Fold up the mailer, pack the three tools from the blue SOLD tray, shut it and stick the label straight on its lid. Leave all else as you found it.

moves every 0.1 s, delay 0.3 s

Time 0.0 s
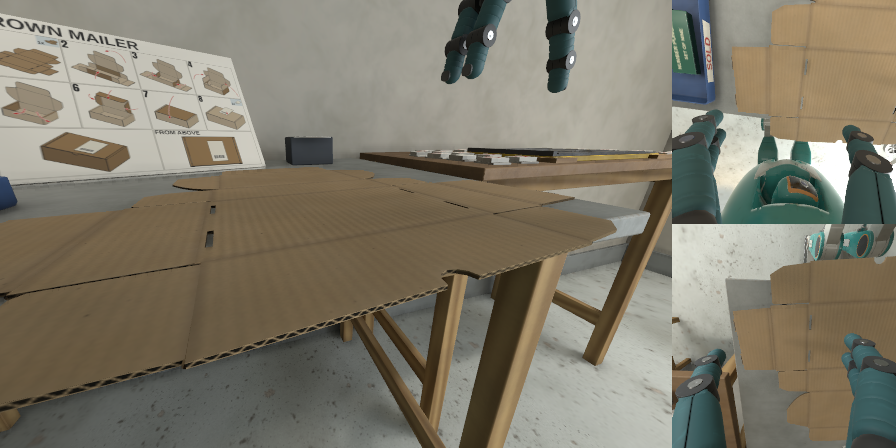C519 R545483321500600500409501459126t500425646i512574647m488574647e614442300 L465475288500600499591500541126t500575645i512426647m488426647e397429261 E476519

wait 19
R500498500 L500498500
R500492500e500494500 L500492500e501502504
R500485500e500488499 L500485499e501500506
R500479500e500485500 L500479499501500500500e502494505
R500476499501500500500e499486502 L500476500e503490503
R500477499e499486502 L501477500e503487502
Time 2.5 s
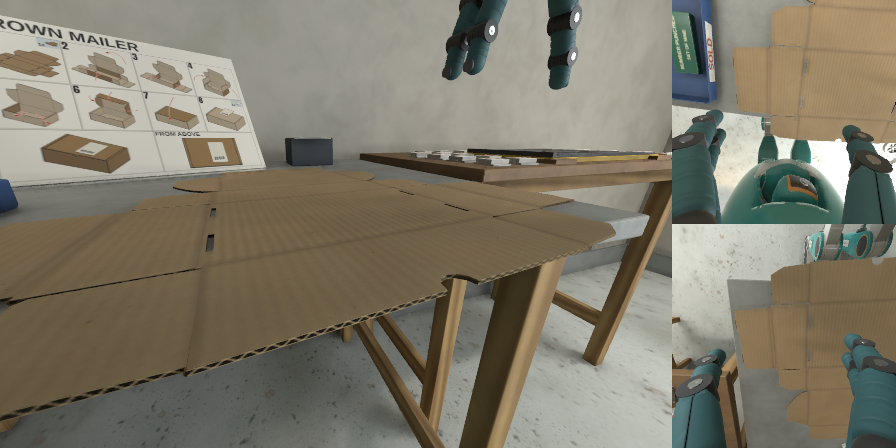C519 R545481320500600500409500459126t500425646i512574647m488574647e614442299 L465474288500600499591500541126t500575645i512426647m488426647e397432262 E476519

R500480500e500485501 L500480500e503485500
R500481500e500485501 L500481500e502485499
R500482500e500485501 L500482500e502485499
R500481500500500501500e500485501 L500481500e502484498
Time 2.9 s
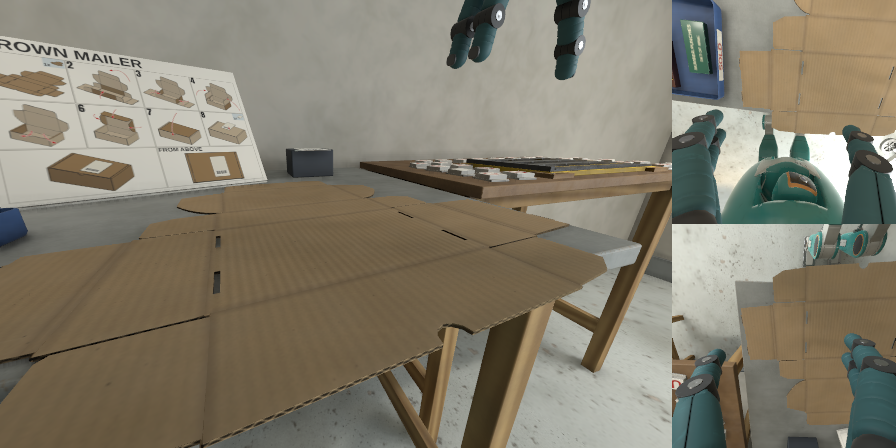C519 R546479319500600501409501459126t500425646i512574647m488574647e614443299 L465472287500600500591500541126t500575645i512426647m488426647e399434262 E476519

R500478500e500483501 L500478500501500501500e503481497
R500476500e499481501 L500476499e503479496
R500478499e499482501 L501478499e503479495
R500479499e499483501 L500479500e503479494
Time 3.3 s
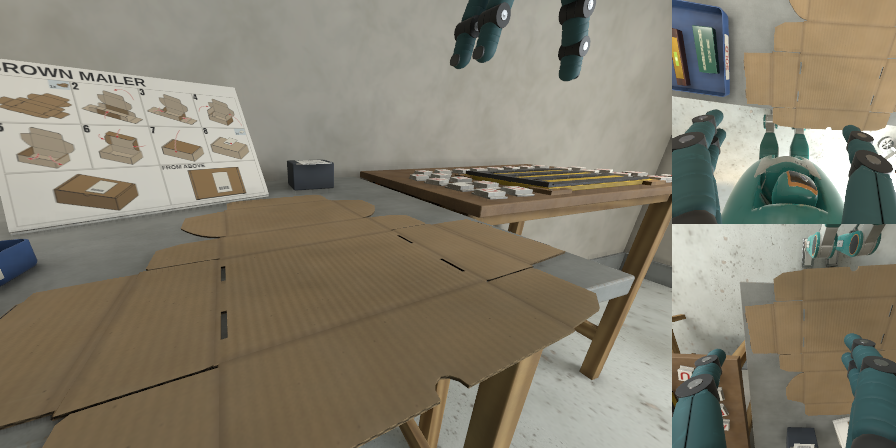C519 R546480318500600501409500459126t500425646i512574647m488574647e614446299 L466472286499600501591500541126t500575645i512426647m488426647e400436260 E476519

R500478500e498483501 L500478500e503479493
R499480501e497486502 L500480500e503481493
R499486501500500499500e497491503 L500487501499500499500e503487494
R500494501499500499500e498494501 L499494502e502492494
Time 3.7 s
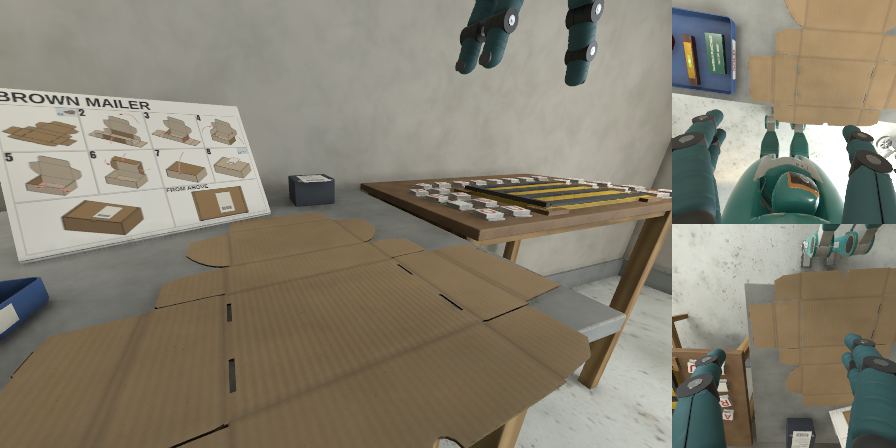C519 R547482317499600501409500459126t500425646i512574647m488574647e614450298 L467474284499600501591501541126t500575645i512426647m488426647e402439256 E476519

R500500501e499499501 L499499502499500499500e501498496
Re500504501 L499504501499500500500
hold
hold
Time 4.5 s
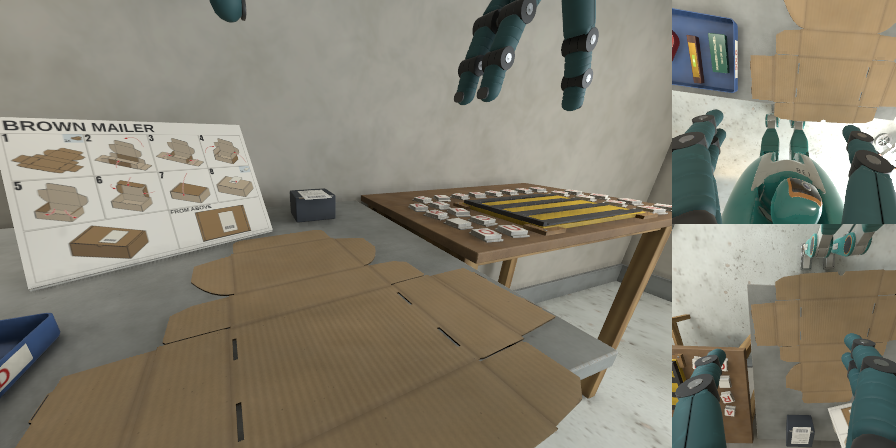C519 R547488316500600501409501459126t500425646i512574647m488574647e613457298 L467480284500600499591500541126t500575645i512426647m488426647e403444253 E476519

R491500505501502505500e500497499
R486500507502502507500e500499500
R482499509503502509500e497500502
R477499512504503510500e498499502
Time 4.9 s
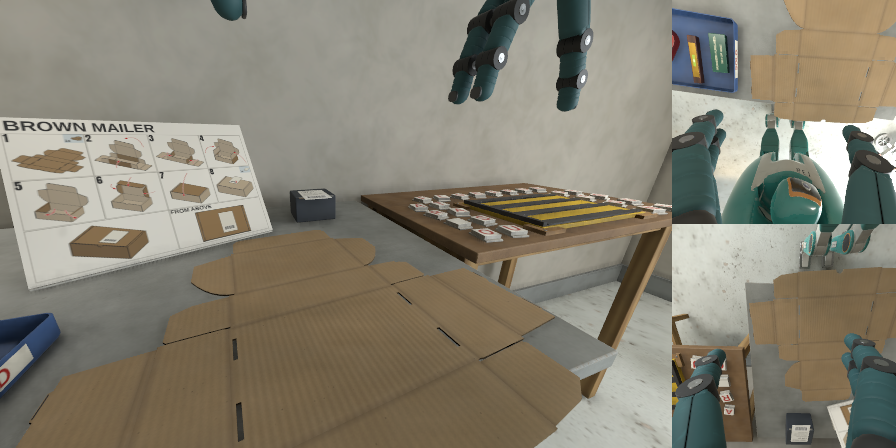C519 R545488317497600501408498460126t500425646i512574647m488574647e613457298 L467480284500600499591500541126t500575645i512426647m488426647e403444253 E476519

R473497515505504512500e497500503
R469495517505504515500e497501503
R466493518506504517500e497501503
R464490521507504518500e498502503
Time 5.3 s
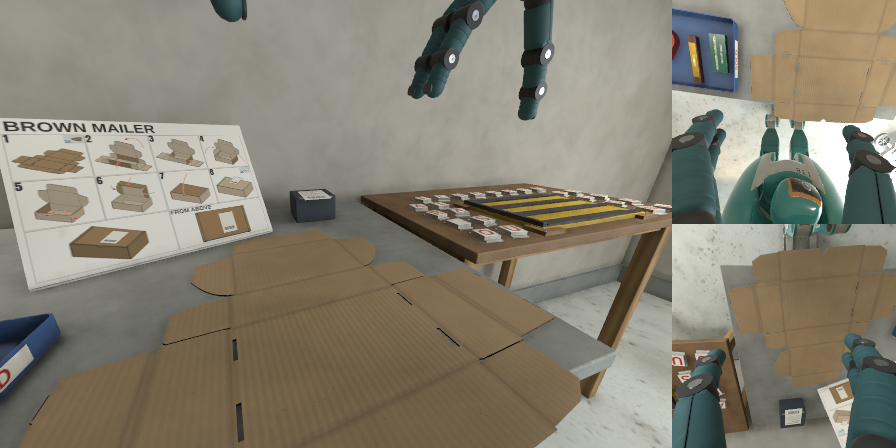C519 R535488323483598507408487464126t500425646i512574647m488574647e611457299 L467480284500600499591500541126t500575645i512426647m488426647e403444253 E476519

R462487523507504520500e495501504
R460483525508504521500e495500504
R460479528510503522500e495500504
R460475531513502522500e494501505
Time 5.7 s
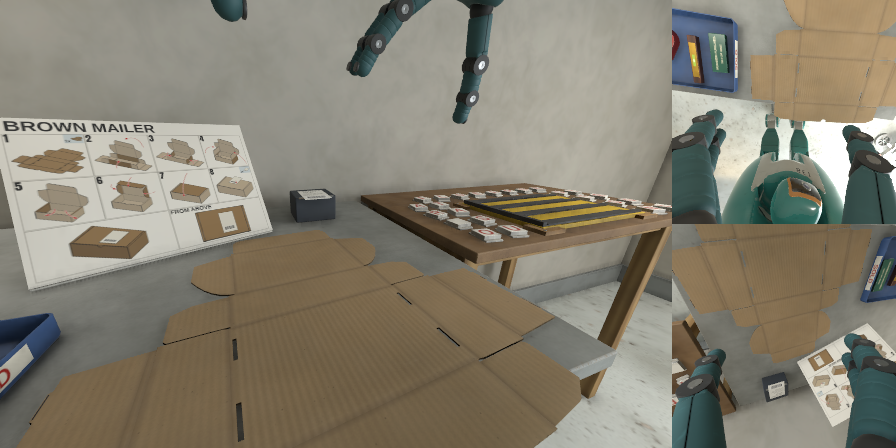C519 R519483332459589517412466467126t500425646i512574647m488574647e609458302 L467480284500600499591501541126t500575645i512426647m488426647e403444253 E476519

R461471534516502522500e493502506
R464466535520501522500e494501505
R466463533524499521500e494501505
R468459529526497520500e492501506
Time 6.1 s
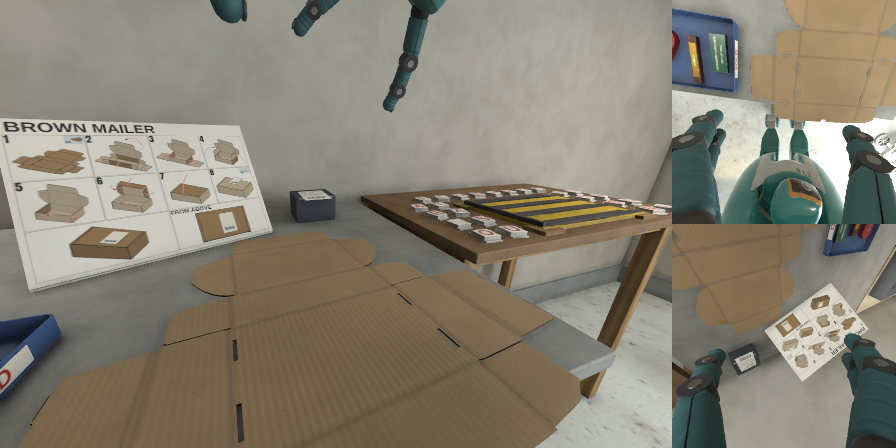C519 R501473345434568533425446462126t500425646i512574647m488574647e606459304 L467480284500600499591501541126t500575645i512426647m488426647e403444253 E476519

R469457522528494519500e491501506
R471457513531492517500e491501506
R473460504534491514500e489501507
R475469497534490509500e487502508
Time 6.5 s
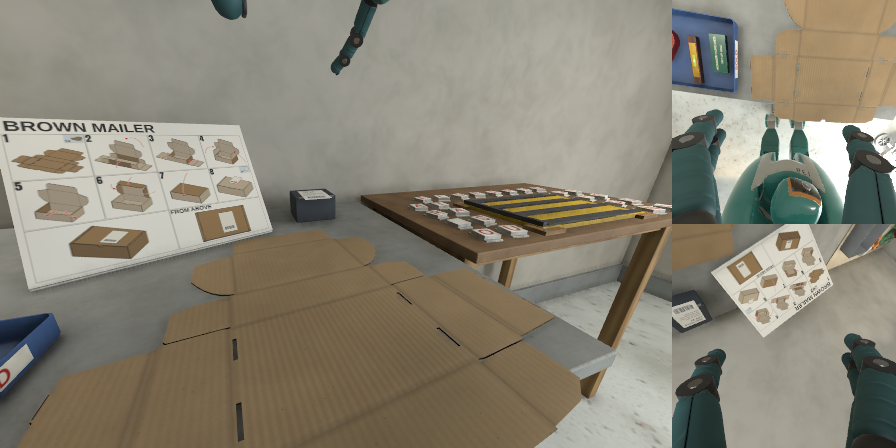C519 R487455358418530548444445439126t500425646i512574647m488574647e602459307 L467480284500600499591501541126t500575645i512426647m488426647e403444253 E476519

R478477492535490503500e488502507
R481487490535492499500e489502506
R483497490533494496500
R484502489532495494500
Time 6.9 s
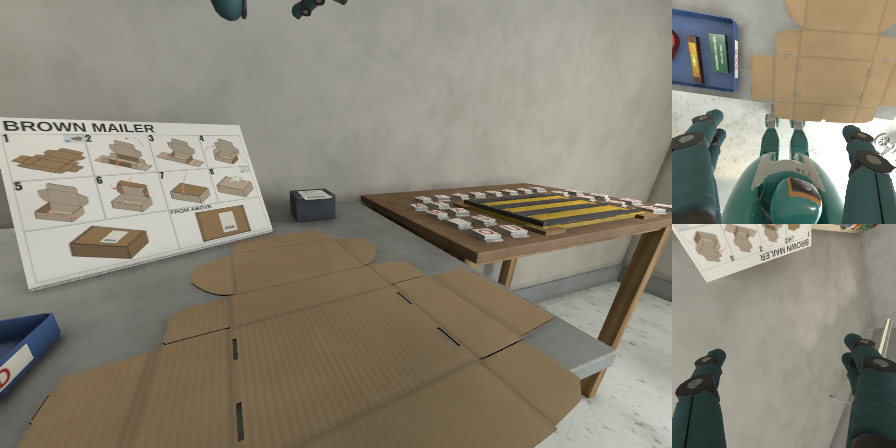C519 R476440358409496541461477411126t500425646i512574647m488574647e597459310 L467480284500600499591501541126t500575645i512426647m488426647e404444253 E476519

R484506488532495492500
R484510487531494492500
R485512485529494492500
R486516486527494491500
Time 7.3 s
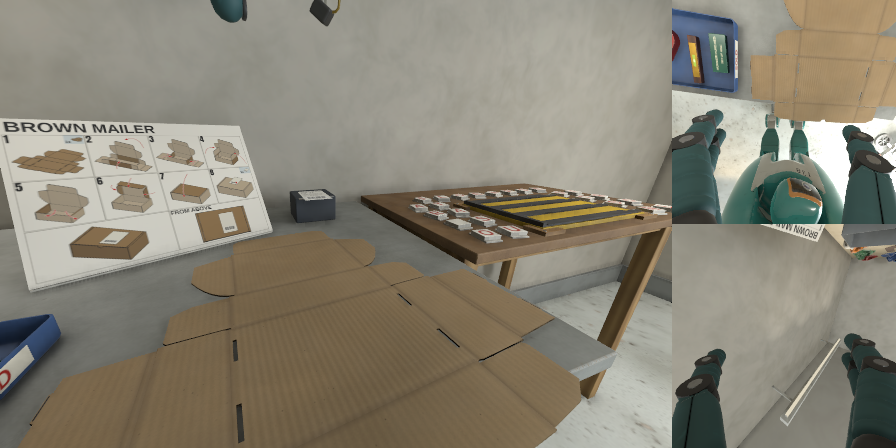C519 R468440353405487529469525408126t500425646i512574647m488574647e593460312 L467480284500600499591501541126t500575645i512426647m488426647e403444253 E476519

R487517486525494491500e491500504
R488519487523494491500e492503504
R490521489522494491500
R491519490521494492500
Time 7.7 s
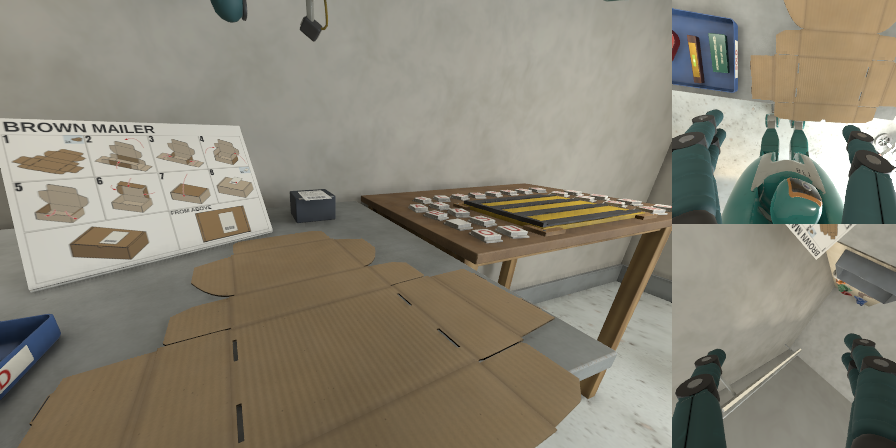C519 R462446347402491515482563424126t500425646i512574647m488574647e589460314 L467480284500600499591500541126t500575645i512426647m488426647e403444253 E476519

R493519491518495493500
R494518492516496493500
R495516494514496493500e494500502
R496514496511496494500
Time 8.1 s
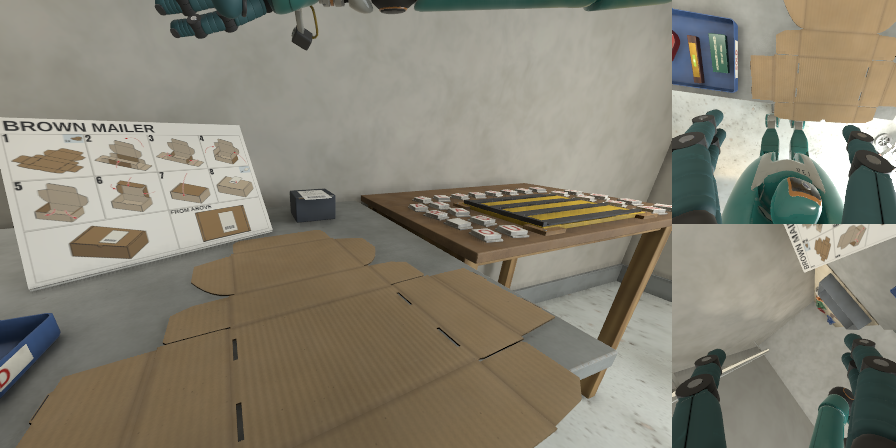C519 R458455342400499506496584446126t500425646i512574647m488574647e586460315 L467480284500600499591500541126t500575645i512426647m488426647e403444253 E476519

R498512497508497496500
R499508498506498497500
R499505498504499498500
hold
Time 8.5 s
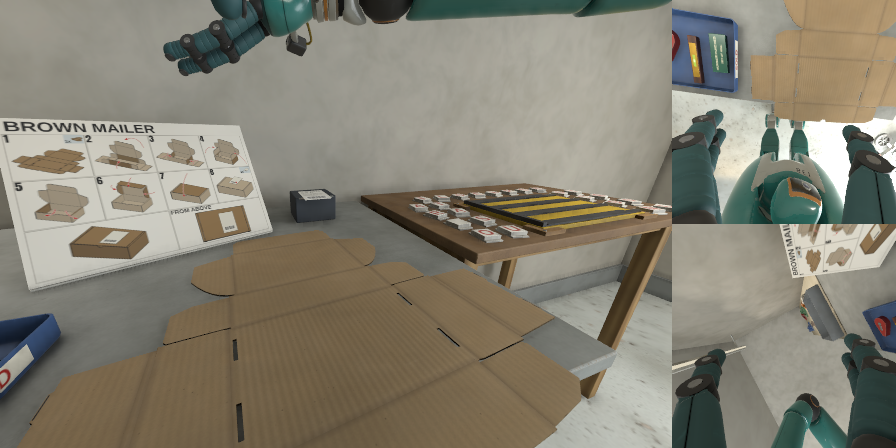C519 R456461340400507501506592461126t500425646i512574647m488574647e585461316 L467480284500600499591500541126t500575645i512426647m488426647e403444253 E476519

hold
hold
R500501500
R501503497502498498500
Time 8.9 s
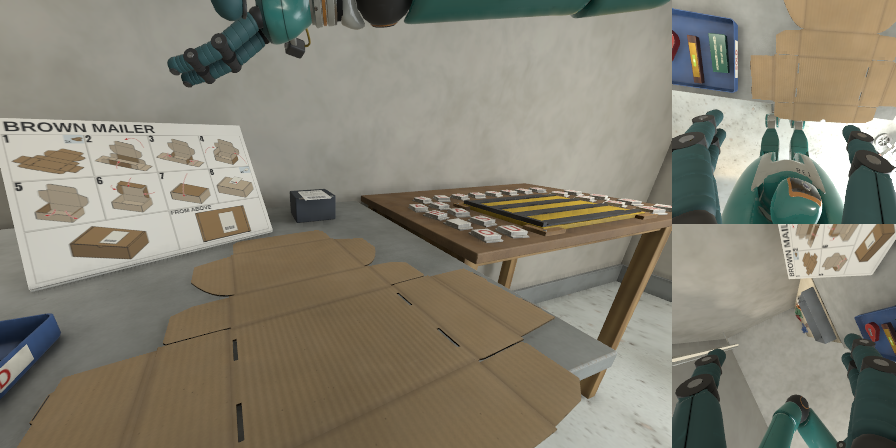C519 R456463339400509500508593464126t500425646i512574647m488574647e584461316 L467480284500600499591500541126t500575645i512426647m488426647e403444253 E476519

R501508491505495496500
R502514486507493494500e501501500
R504521481510491491500e501502500
R507528479512489487500e502501499
R511534479515488484500e502500499
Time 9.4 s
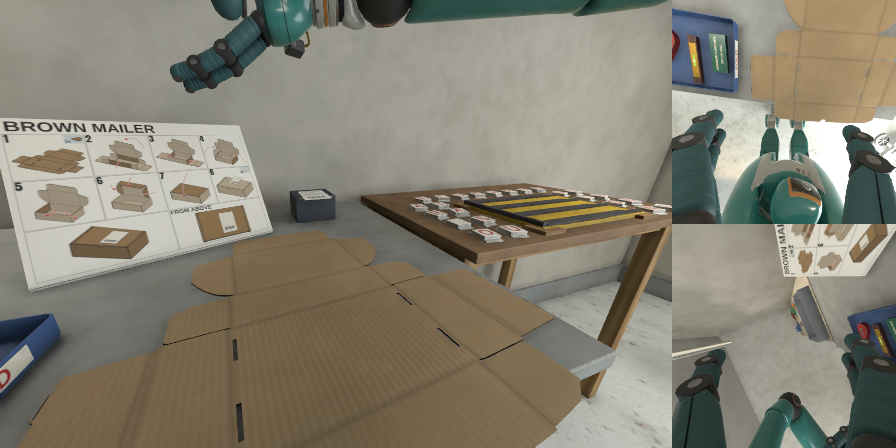C519 R456466336401514495515594471126t500425646i512574647m488574647e584460316 L467480284500600499591500541126t500575645i512426647m488426647e403444253 E476519

R516541481516487481500e502500499
R522547486518487478500e502501500
R527547493519488476500e503498499
R532550500520491474500e503500499
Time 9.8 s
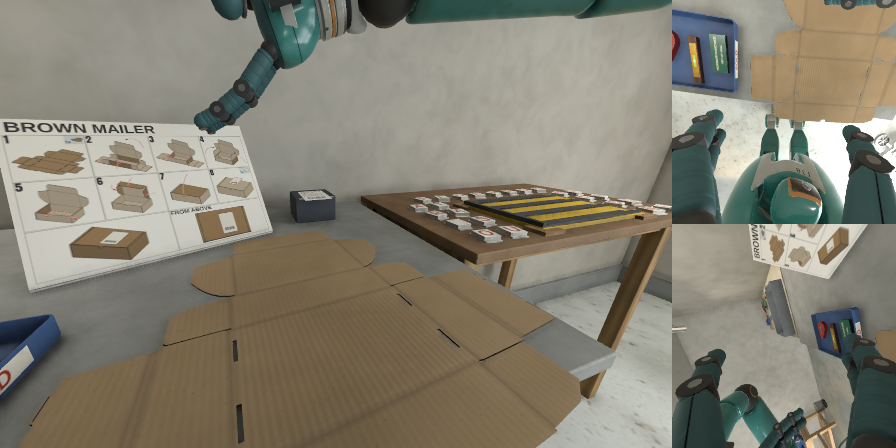C519 R461482327409538484540592495126t500425646i512574647m488574647e585461315 L467480284500600499591501541126t500575645i512426647m488426647e403445253 E476519

R536544509522493474500e502500499
R539541517522495474500e501501500
R540534524522497474500e501500500
R539525527521500476500e499500500
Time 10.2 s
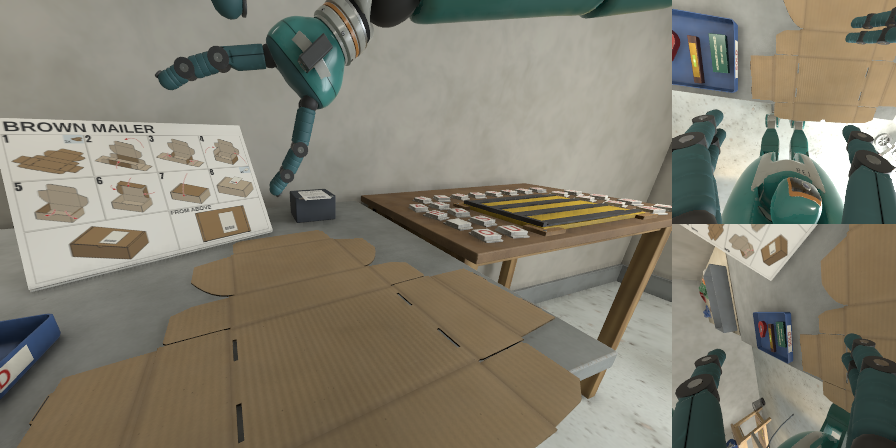C519 R475503326432572489568568527126t500425646i512574647m488574647e586461315 L467480284500600499591500541126t500575645i512426647m488426647e403444253 E476519

R537516529520502478500e501499499
R535510528518503481500e502499499
R530505526516504484500e501499500
R524502522514504487500
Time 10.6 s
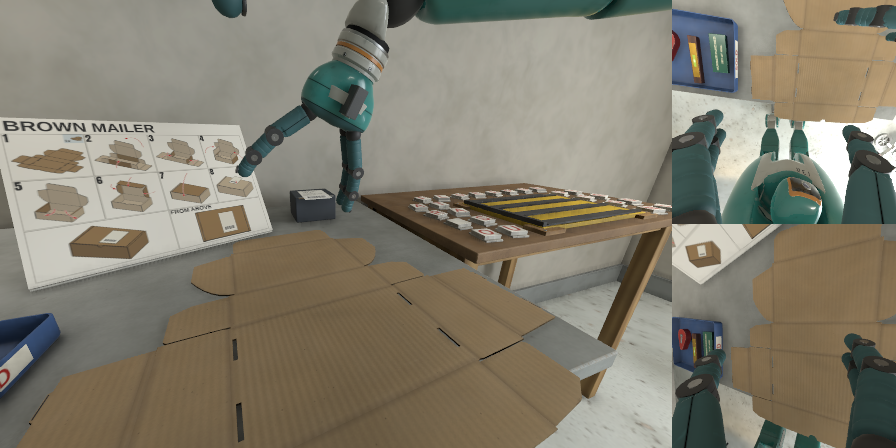C519 R492515338462591514585529543126t500425646i512574647m488574647e587461315 L467480284500600499591500541126t500575645i512426647m488426647e403444253 E476519

R517498516511503491500
R511497510507502494500e500501500
R506499504503501497500
R501501501
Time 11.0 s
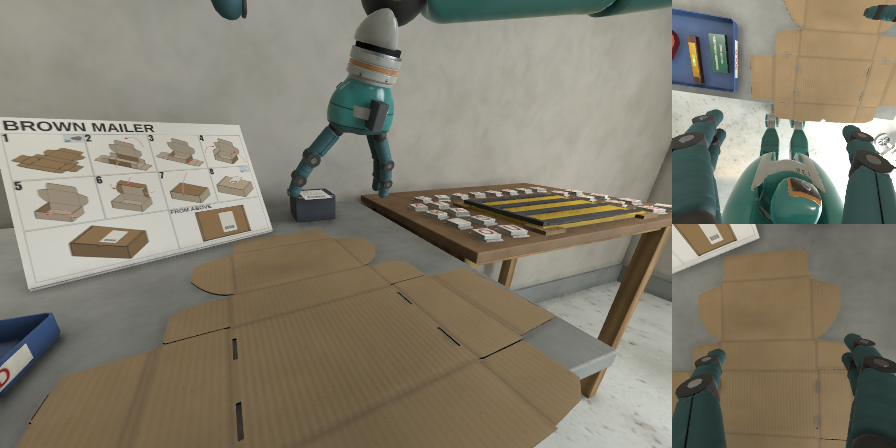C519 R503515348480592534591504542126t500425646i512574647m488574647e588460315 L467479284500600499591500541126t500575645i512426647m488426647e403444253 E476519

hold
hold
hold
E508503
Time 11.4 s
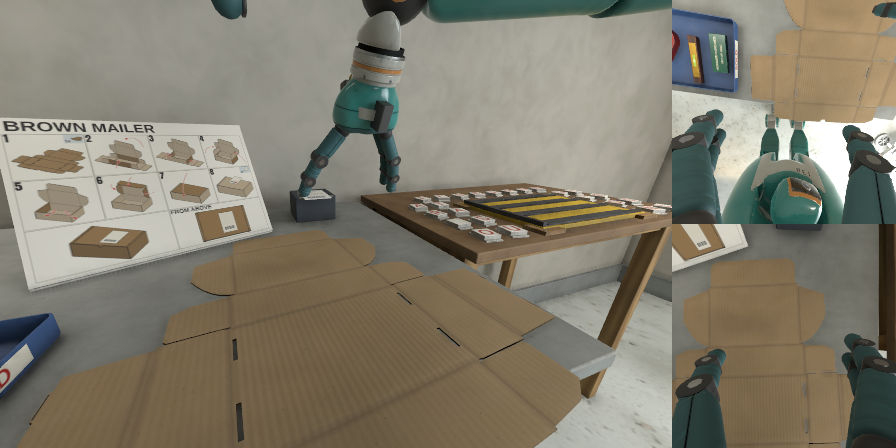C519 R505516349483591537591500541126t500425646i512574647m488574647e588461315 L467480284500600499591500541126t500575645i512426647m488426647e403444253 E476519

E532510
E561519
E582526
E583526
E562519
hold
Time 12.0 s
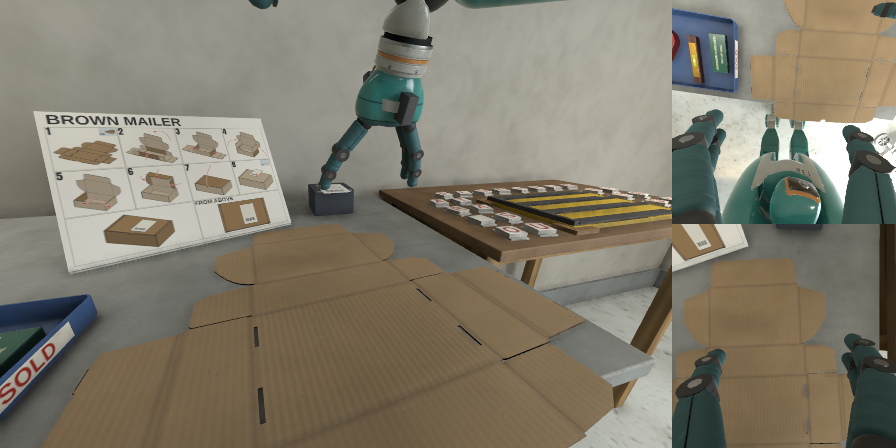C522 R523514347489591539596500527126t500425646i512574647m488574647e600460301 L476479288500600499596500526126t500575645i512426647m488426647e409443267 E485522

hold
hold
hold
hold
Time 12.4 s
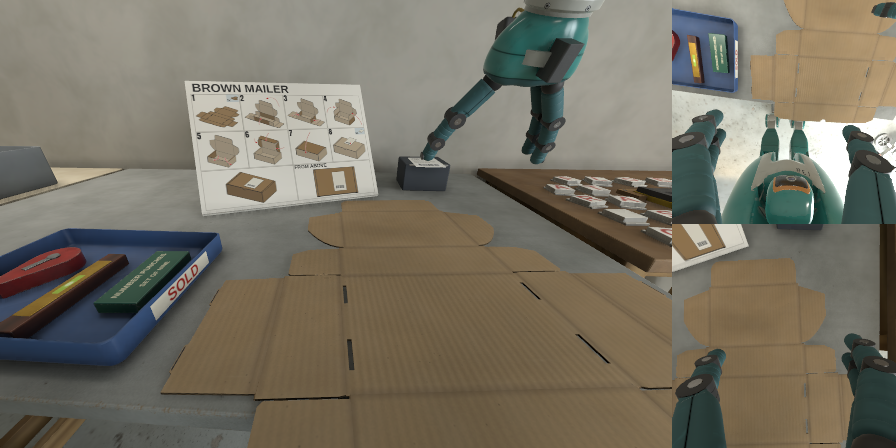C526 R553513337499591541600500502126t500425646i512574647m488574647e615458273 L492477293500600499600500501126t500575645i512426647m488426647e422441289 E500526

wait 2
B496498499
B486493496
B473486492
B461479489
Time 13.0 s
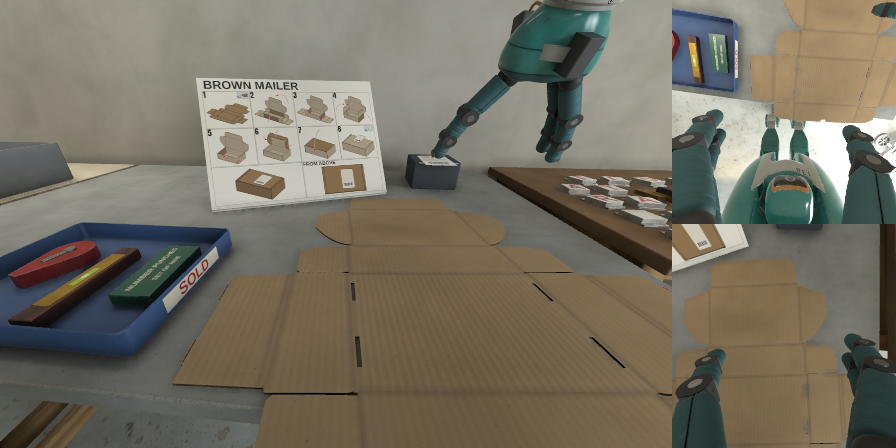C526 R554513337500591540600500501126t500425646i512574647m488574647e616458272 L493477293500600499600500500126t500575645i512426647m488426647e423441290 E500526

B452475487
B447473485
B446472485
B448473485
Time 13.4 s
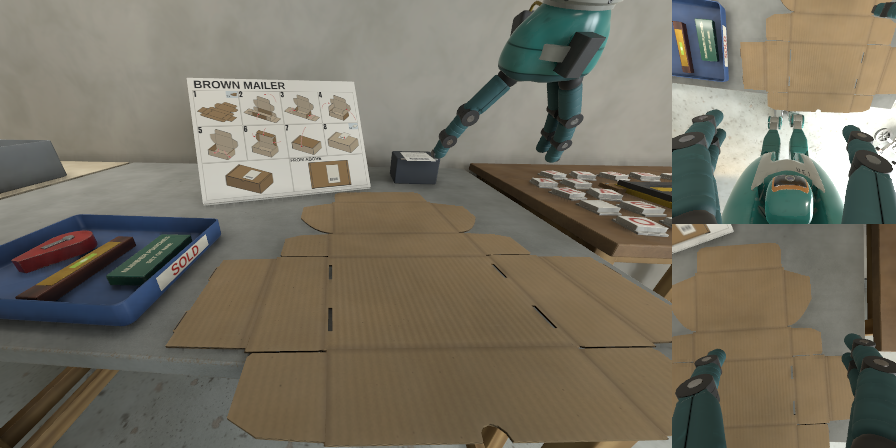C526 R554513337500591540600500501126t500425646i512574647m488574647e616458272 L493477293500600499600500500126t500575645i512426647m488426647e422441290 E500526

B453475486
R500500501 B461479489
B471485492
B484492495
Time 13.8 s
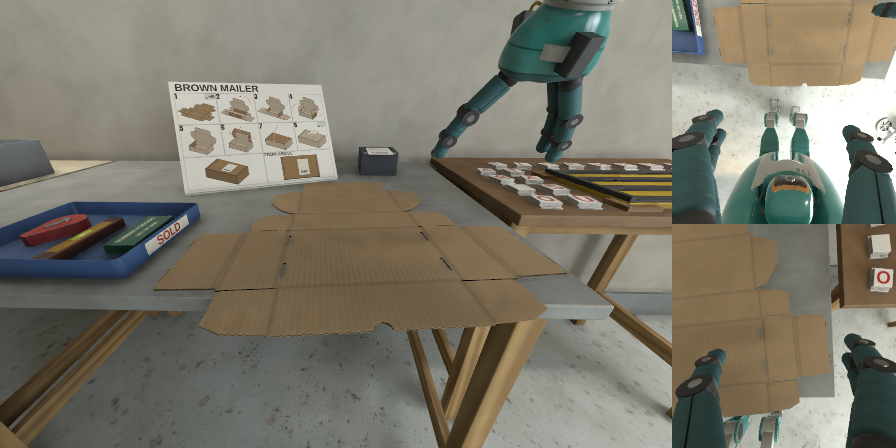C526 R554512337499591541600500501126t500425646i512574647m488574647e616458273 L493477293499600500600501500126t500575645i512426647m488426647e422441291 E500526

hold
hold
hold
hold
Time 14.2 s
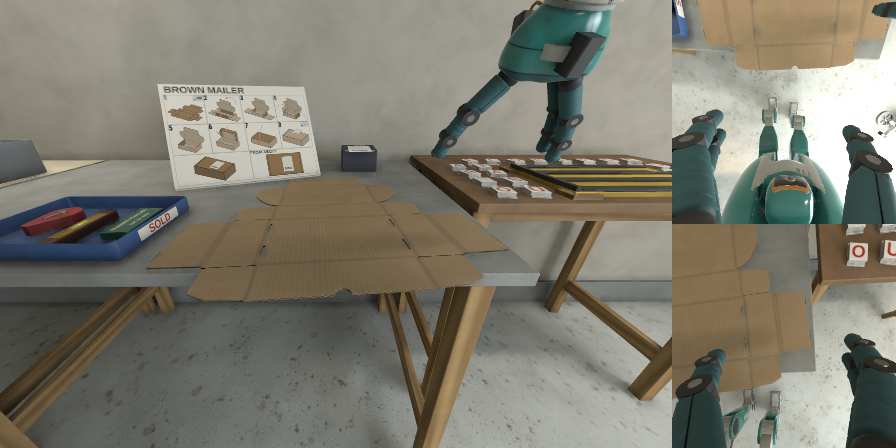C526 R554512337499591541600500501126t500425646i512574647m488574647e616458273 L493476293499600500600501500126t500575645i512426647m488426647e422441291 E500526

hold
hold
hold
hold
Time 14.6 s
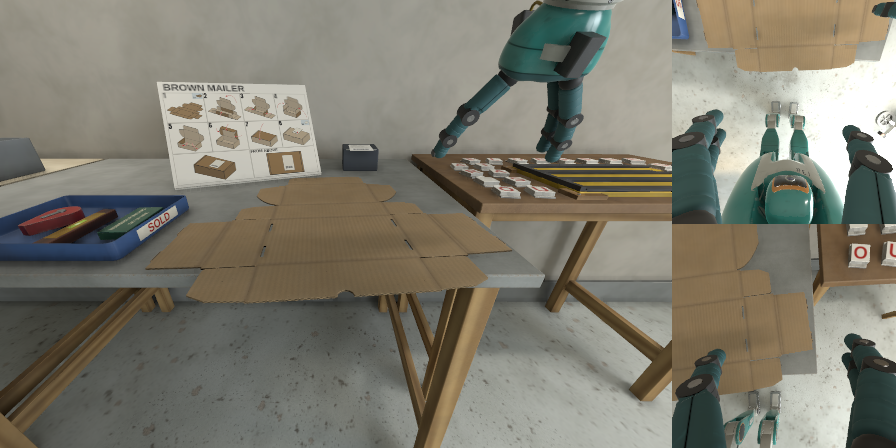C526 R554512337500591541600500501126t500425646i512574647m488574647e616458272 L493477293499600499600501500126t500575645i512426647m488426647e422441290 E500526

hold
hold
R499502503t500507500i500493500m500493500 L495507504502500500500t500492500i500508500m500508500e491497497
R498505507t500512500i500488500m500488500 L488516508504499500500t500488500i500512500m500512500e482493493
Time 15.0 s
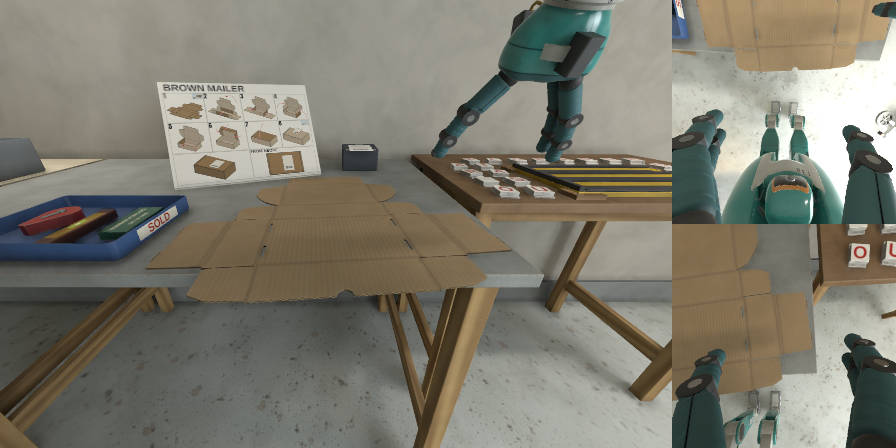C526 R554512337500591541600500501126t500425646i512574647m488574647e616458272 L493477293500600499600500500126t500575645i512426647m488426647e422441290 E500526

R497507510500499500500t500511500i500489500m500489500 L481524513506498500500t500489500i500511500m500511500e473493490
R496508513t500509499i500490499m500490499 L476530516508498499500t500491499i500511499m500511499e470502490
R495511516500499500500t500507500i500489500m500489500 L474534518509498499500t500493500i500511500m500511500e470513492
R495512518501499501500t500506500i500489500m500489500 L473535518509498499500t500494500i500511500m500511500e471517492
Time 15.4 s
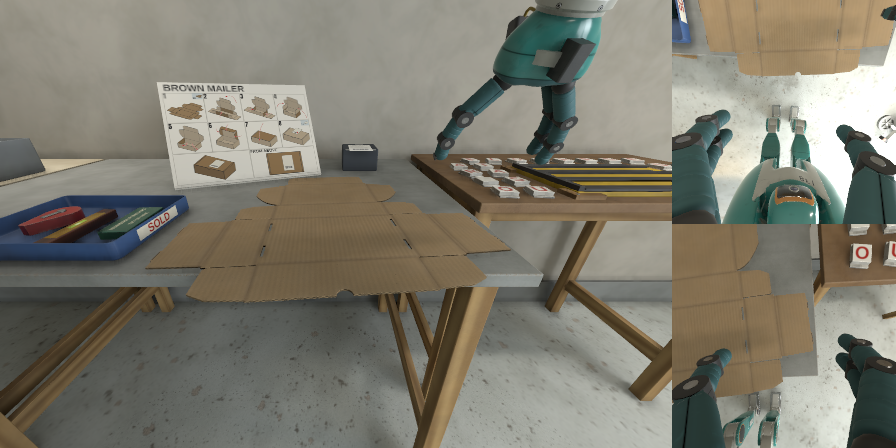C526 R553514339499591541600500501110t500436646i512563647m488563647e615459274 L489482296499600505600501502110t500564646i512437647m488437647e416439288 E500526

R494514519t500506500i500488500m500488500 L473536518509498500500t500494500i500512500m500512500e472518491
R494513520500499500500t500507500i500489498m500489498 L473536518510498500500t500493500i500512497m500512497
R494512521501498500500t500507500i500489493m500489493 L474535519510498499500t500493500i500512493m500512493e475524490
R494516520t500508500i500488487m500488487 L473537519509498500500t500492500i500513486m500513486
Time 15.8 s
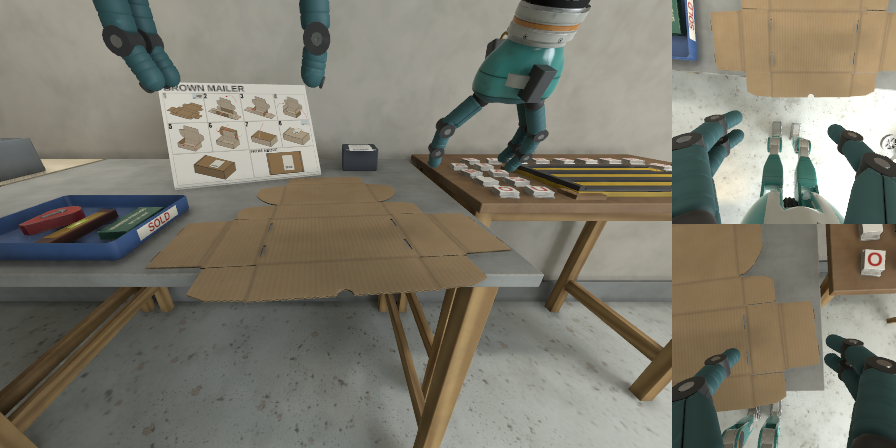C526 R551519347498591541600501503090t500444646i512550647m488550647e610463277 L477498304500598518600499505089t500556646i512450647m488450647e403446284 E500526

R494514520500499501500t500508498i500489486m500489486 L474534521509498500500t500491498i500510487m500510487
R494512521501499501500t500509494i500496493m500496493 L475532523509498500500t500491494i500503493m500503493
R494514520501499501500t500509491i500497496m500497496 L477533527507499500500t500491490i500501496m500501496
R494514520t500510488i500499498m500499498 L480530532506499499500t500490487
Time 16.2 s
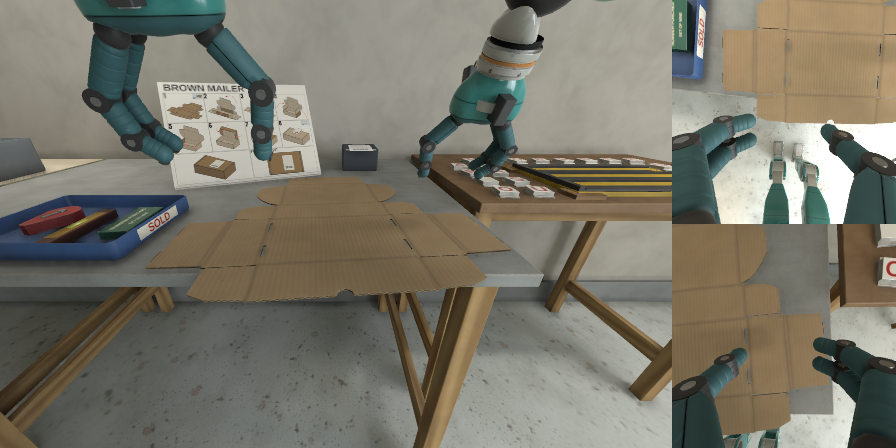C526 R548525356497591541600501505065t500453645i512534635m488534635e605467282 L466513312499595531600498507063t500547645i512467634m488467634e393455279 E500526

R494513521500498500500t500505493 L483527536506499499500t500496494
R494514521500498500500t500503495 L486524539505499500500t500498496
R494514520501499501500t500502497 L489520542t500498497
R494514520501499501500t500502499i500499500m500499500 L492517545t500498500i500501500m500501500
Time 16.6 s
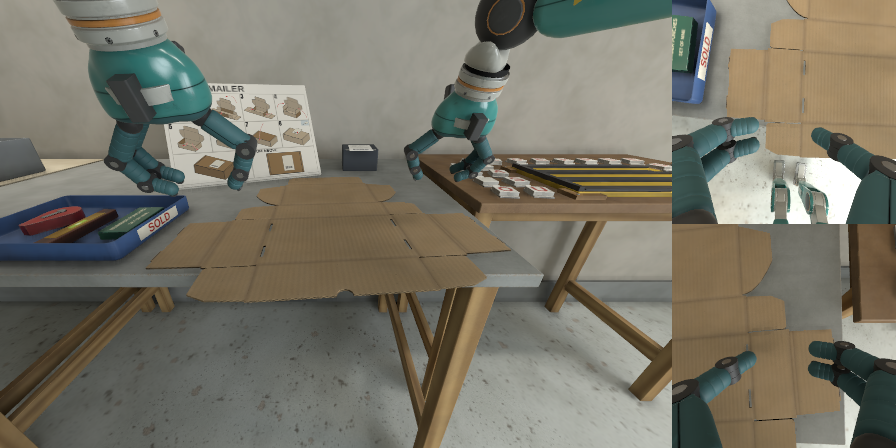C526 R546531365495591541600502507050t500465634i512532631m488532631e598471286 L457526326500592540600496509050t500535633i512468631m488468631e388463276 E500526

R495515519t500502502i500497499m500497499 L495515546501500500500t500497501i500503499m500503499
R495516517500499500500t500501499i500501500m500501500 L496514546t500499498i500501500m500501500e519508513
R496517514t500501497i500501500m500501500 L496513546i500499500m500499500e521507514
R498516511t500500497 L497513545
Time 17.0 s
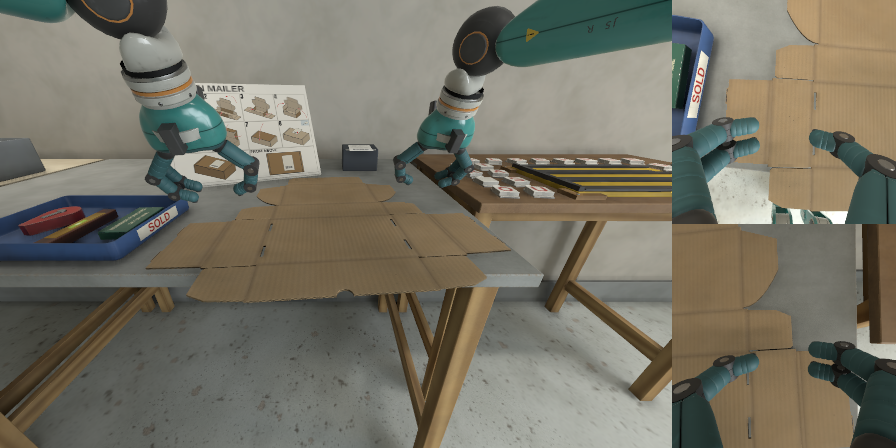C526 R543537373494591542600503508047t500466632i512531630m488531630e590475289 L453534345499591542600497509047t500534632i512469630m488469630e392468279 E500526

R499516507 L497519539
R499511505 L498523531
R500509503 L499523519
R500507502 L500518509
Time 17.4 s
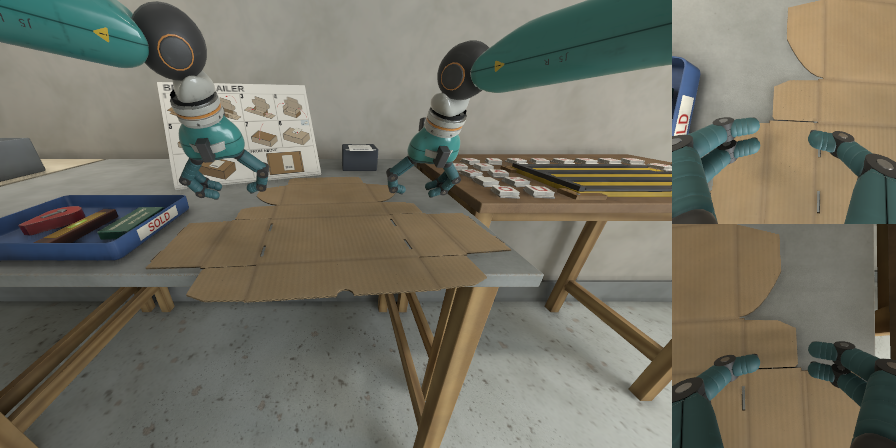C526 R542544378493591541600503509047t500467630i512531630m488531630e583479291 L451540364499591542600497509047t500533629i512468630m488468630e402472285 E500526

L500509503
hold
R500500500 L500500500
hold
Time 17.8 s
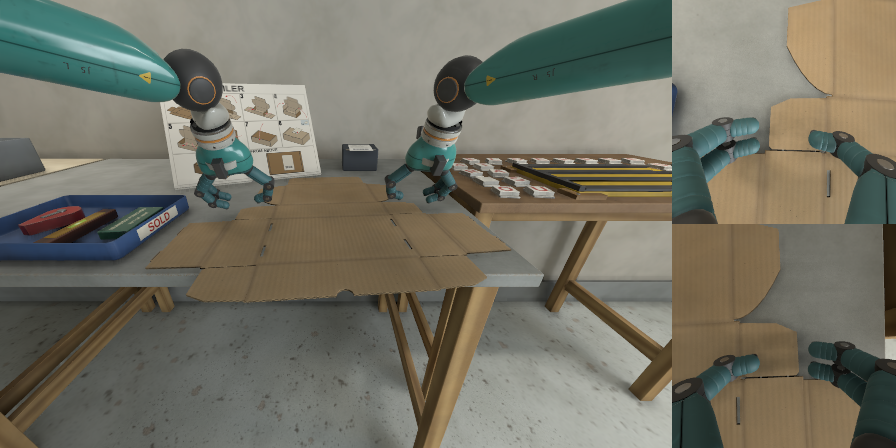C526 R542547379494591542600503509047t500467630i512531630m488531630e582481291 L451548369499591542600497509047t500533629i512468630m488468630e407477287 E500526

R500501500 L500501500
R500506500 L500506500
R501511500 L499511500
R502513500 L499514499
R502511501 L500512500
R501507501 L500508500
